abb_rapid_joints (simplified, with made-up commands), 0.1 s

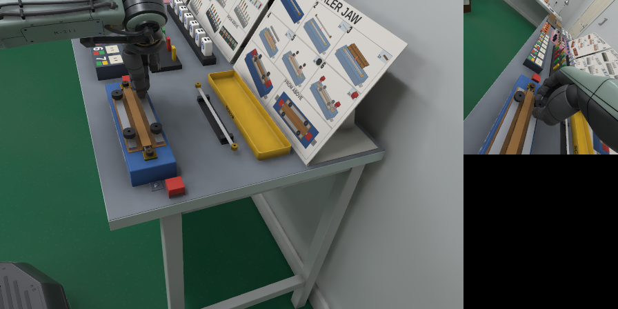R joints 11 19 73 36 -87 -84, 603 24 877, 1 -1 -100, 30 95 -1, 14, tips 21 40 148, 31 74 149, 8 73 150, -14 52 67. Torso joints 791. Base. Camera 375 -690 1361, 42 60 -68, 86 -51 7
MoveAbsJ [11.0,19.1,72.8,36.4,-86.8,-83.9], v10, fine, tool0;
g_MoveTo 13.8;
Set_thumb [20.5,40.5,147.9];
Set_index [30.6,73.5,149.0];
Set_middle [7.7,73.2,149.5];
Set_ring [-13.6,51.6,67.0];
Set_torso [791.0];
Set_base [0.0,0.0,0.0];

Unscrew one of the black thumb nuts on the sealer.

MoveAbsJ [10.1,27.3,59.7,36.0,-95.4,-102.4], v600, fine, tool0;
g_MoveTo 0.0;
Set_thumb [18.7,55.6,142.8];
Set_index [29.4,67.0,147.1];
Set_middle [7.4,63.7,145.6];
Set_ring [-13.5,50.8,67.4];
Set_base [-0.2,0.0,0.0];
